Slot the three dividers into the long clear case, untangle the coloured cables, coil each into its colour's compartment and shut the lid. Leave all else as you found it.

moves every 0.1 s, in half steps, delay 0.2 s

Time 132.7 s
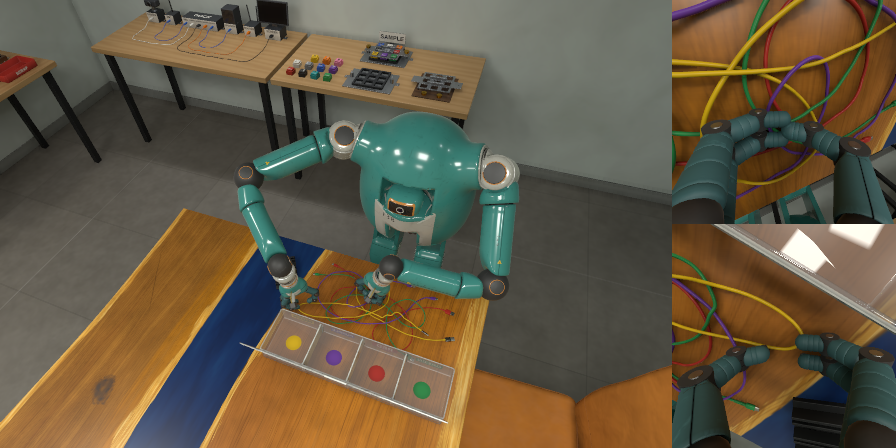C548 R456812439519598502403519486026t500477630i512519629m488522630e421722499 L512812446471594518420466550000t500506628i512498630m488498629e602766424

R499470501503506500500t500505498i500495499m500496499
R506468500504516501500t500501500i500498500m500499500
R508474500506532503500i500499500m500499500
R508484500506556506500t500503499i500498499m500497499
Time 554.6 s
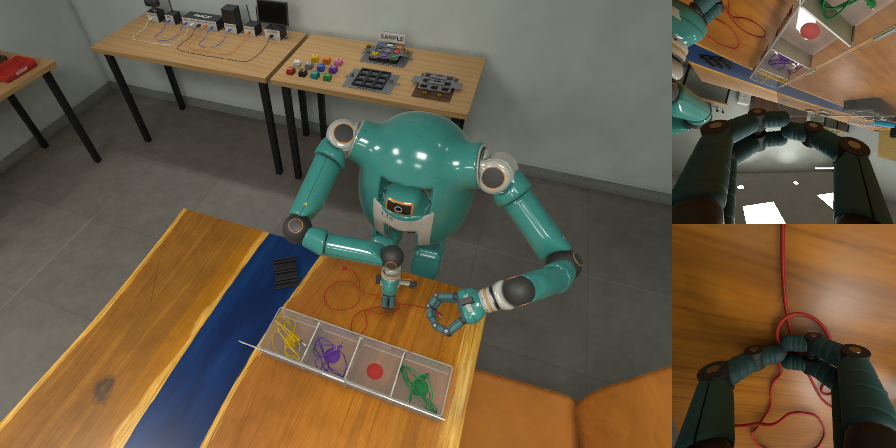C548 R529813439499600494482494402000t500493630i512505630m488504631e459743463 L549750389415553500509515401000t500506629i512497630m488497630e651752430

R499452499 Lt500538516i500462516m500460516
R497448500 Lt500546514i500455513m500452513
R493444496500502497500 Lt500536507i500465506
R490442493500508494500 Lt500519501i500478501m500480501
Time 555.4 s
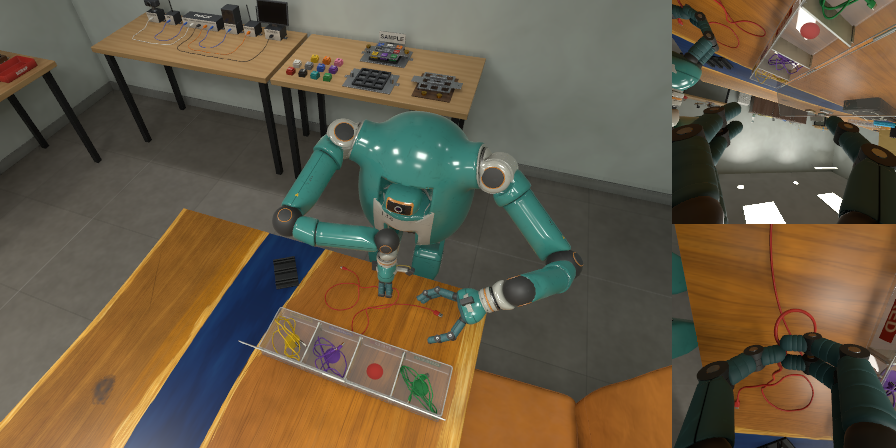C548 R525789437507599492472494404000t500493630i512504630m488504631e450731463 L549750389415553500509515401097t500558646i512444647m488444647e651752430

R473418485495522482500
R473418485495522482500
R474420486497522480500
R476422485497522480500
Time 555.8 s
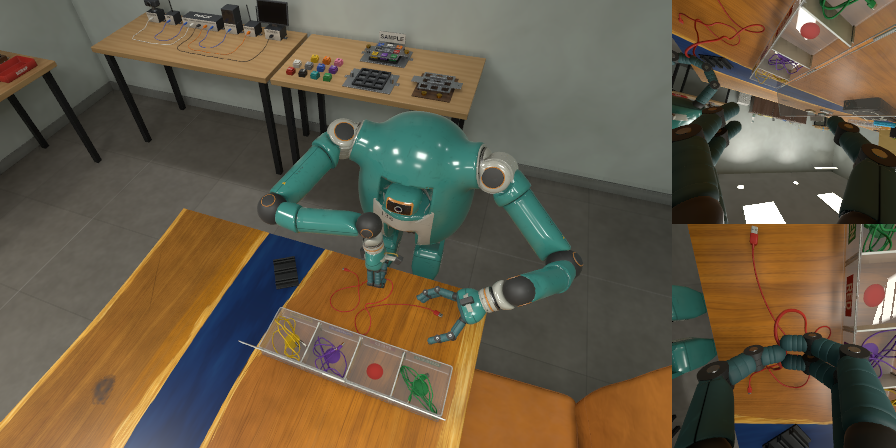C548 R520770433519597485455495411000t500493630i512504630m488504631e440723470 L549750389415553500509515401098t500558646i512444647m488443647e651752430

R477426486497520483500
R480436489497518486500
R487462493497512492500
hold
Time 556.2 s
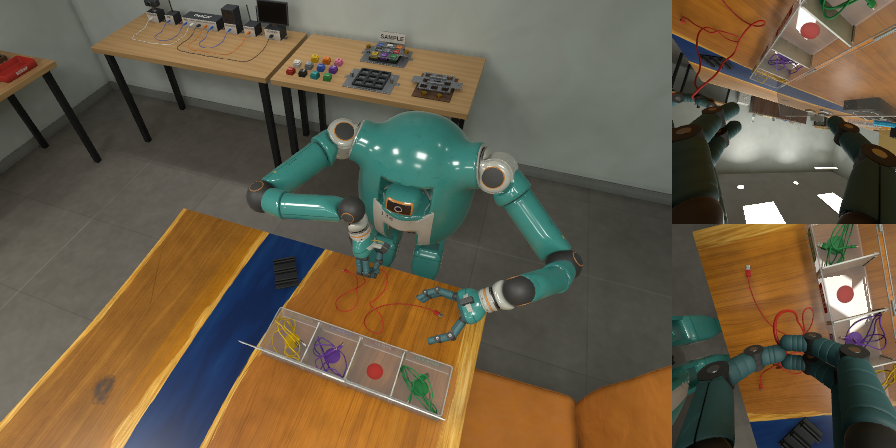C548 R515754431529593479442500419000t500493630i512504630m488504631e434717475 L549750389415553500509515401098t500558646i512444647m488443647e651752430

hold
hold
hold
hold
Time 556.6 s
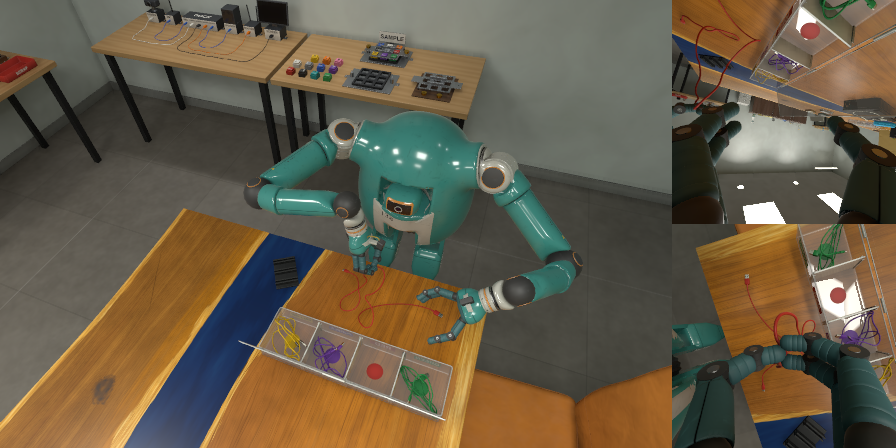C548 R515752430530593478440500420000t500493630i512504630m488504631e433717476 L549750389415553500509515401098t500558646i512444647m488443647e651752430

hold
hold
R493468482491508492500
R487436465483516483500
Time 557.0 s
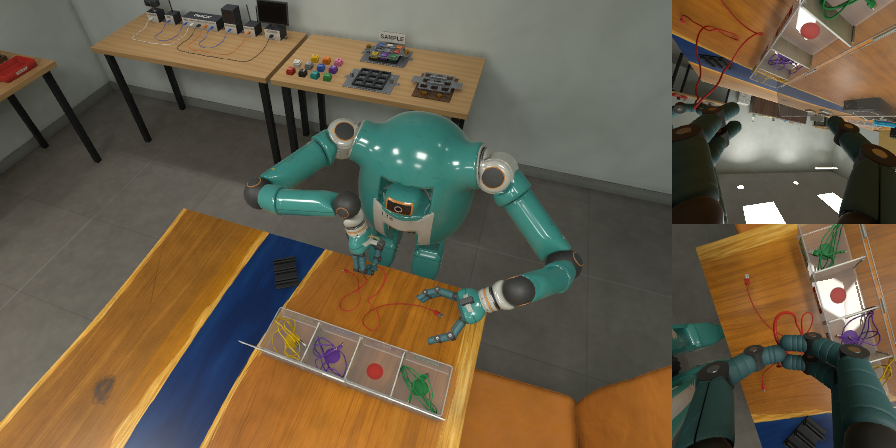C548 R515752430530593478440500420000t500493630i512504630m488504631e433717476 L549750389415553500509515401098t500558646i512444647m488443647e651752430

R481420459477520481500
R480416458476522479500
R480412461474522478500
R481410462474522478500
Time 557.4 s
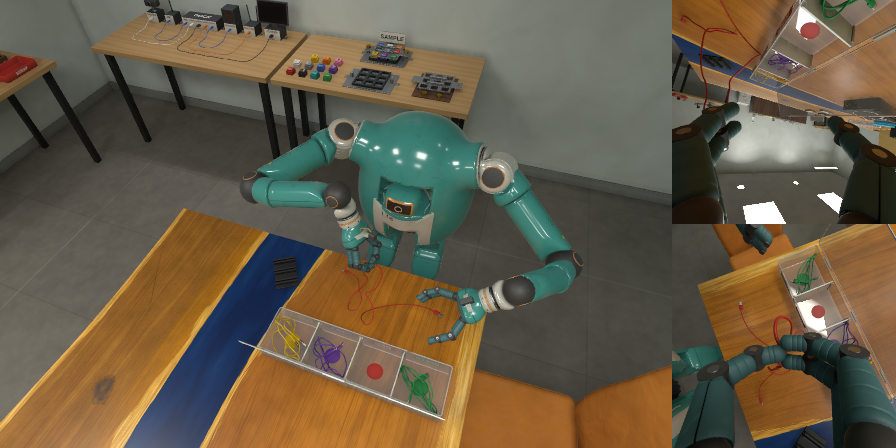C548 R511736421537583459429497429000t500493630i512504630m488504631e429713481 L549750389415553500509515401098t500558646i512444647m488443647e651752430

R481412465476524476500
R481412468476524476500
R484412473474520478500
R488410478474518481500
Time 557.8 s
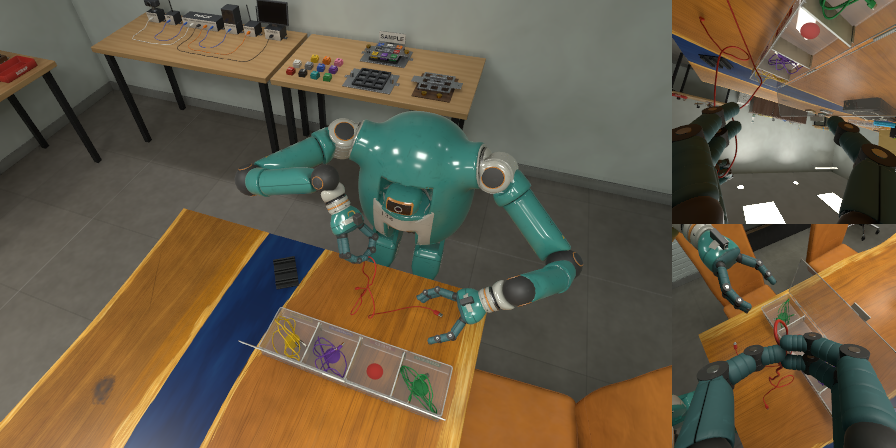C548 R507715413541566438417499444000t500493630i512504630m488504631e426710485 L549750389415553500509515401098t500558646i512444647m488443647e651752430

R493408487474514483500
R496408496476510488500
R497410500476508488500
R500408503476508488500
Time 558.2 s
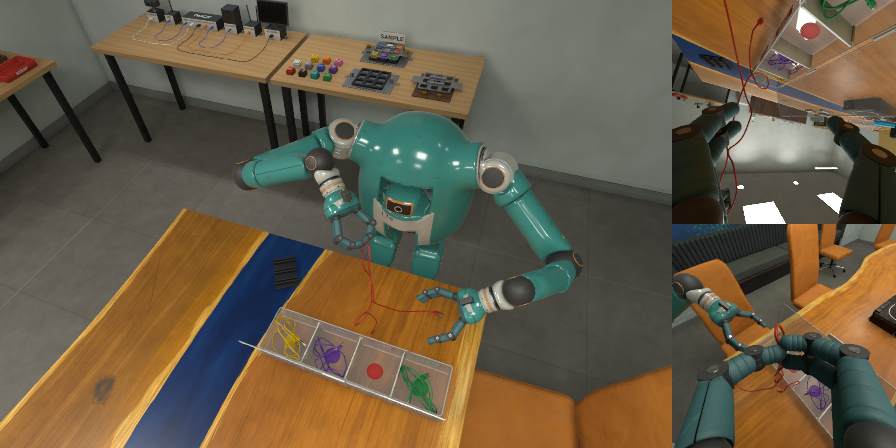C548 R505695410541548422412499453000t500493630i512504630m488504631e425706486 L549750389415553500509515401098t500558646i512444647m488443647e651752430

R503408506476508488500
R503408508476506488500
R503412506477504489500
R501414501480504492500
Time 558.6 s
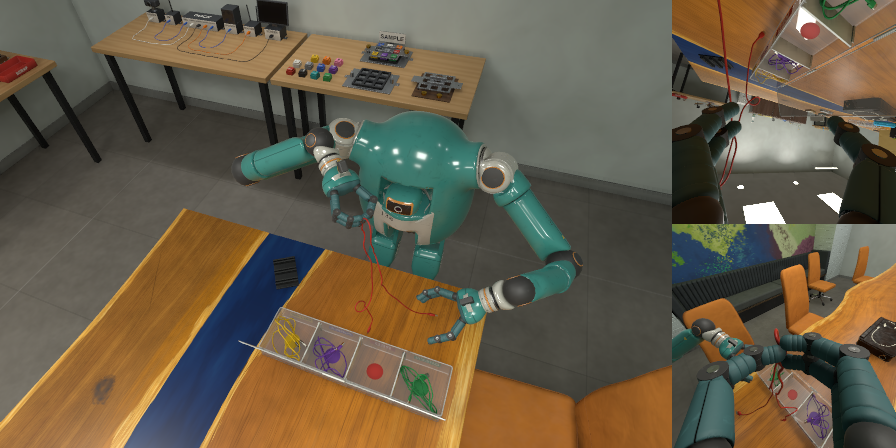C548 R505674410540529413409500458000t500493630i512504630m488504631e426701486 L549750389415553500509515401098t500558646i512444647m488443647e651752430

R500414494483502492500
R500416492483502492500
R500416489483502492500
R500416489483502492500
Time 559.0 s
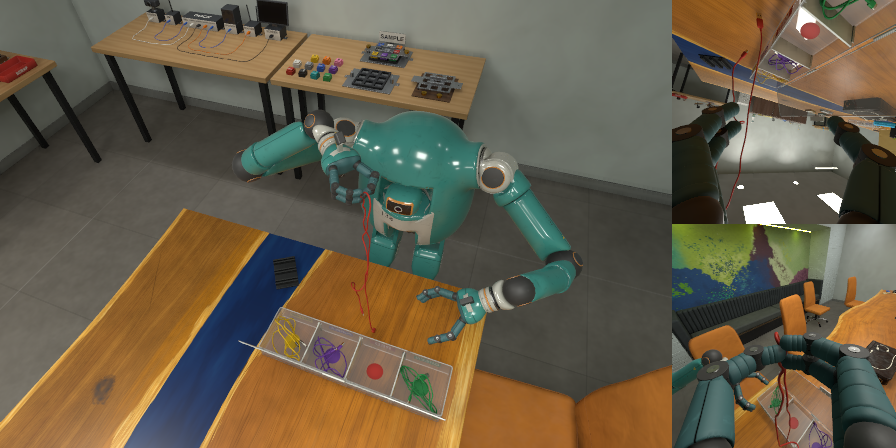C548 R505654410540514409408500460000t500493630i512504630m488504631e429695483 L549750389415553500509515401098t500558646i512444647m488443647e651752430

R498428490486500495500
R498442493489500495500
R499468496
R500490497
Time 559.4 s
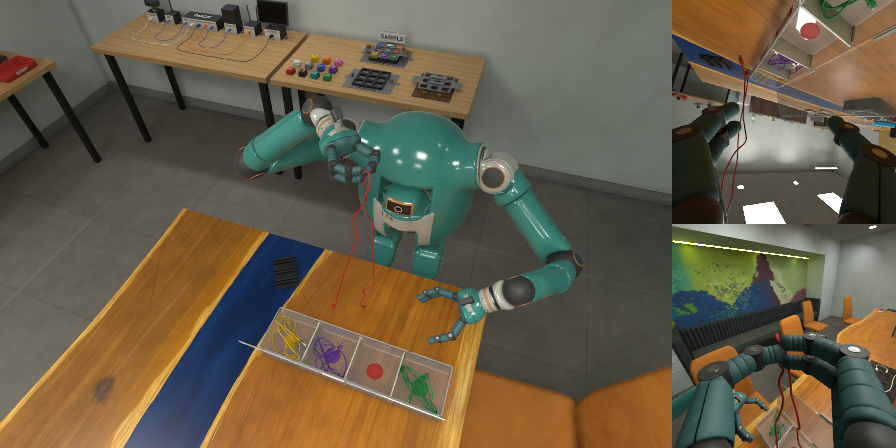C548 R505638408540502408408500460000t500493630i512504630m488504631e432689480 L549750389415553500509515401098t500558646i512444647m488443647e651752430

R500500500497500500500
hold
hold
hold
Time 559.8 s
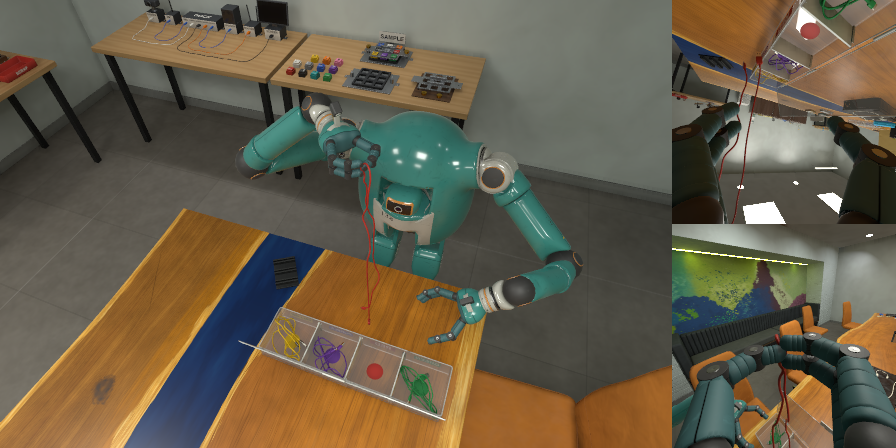C548 R505637407540500408408499460000t500493630i512504630m488504631e432689479 L549750389415553500509515401098t500558646i512444647m488443647e651752430

hold
hold
hold
hold
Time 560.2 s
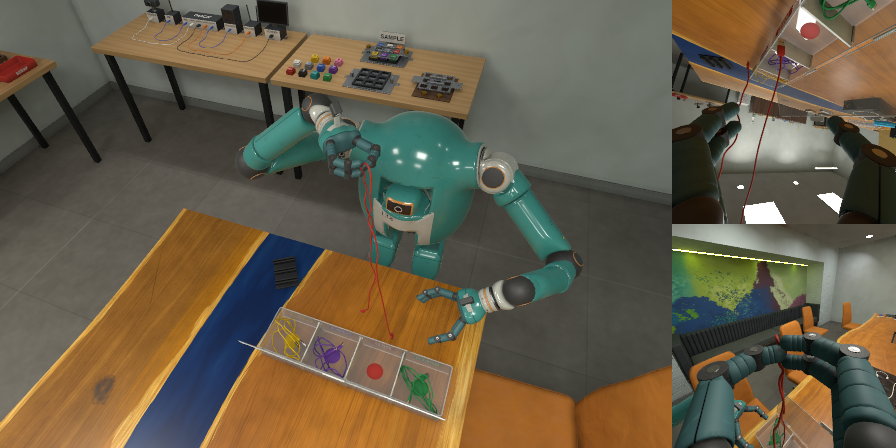C548 R505637407540500408408499460000t500493630i512504630m488504631e432689479 L549750389415553500509515401098t500558646i512444647m488443647e651752430

hold
hold
hold
hold
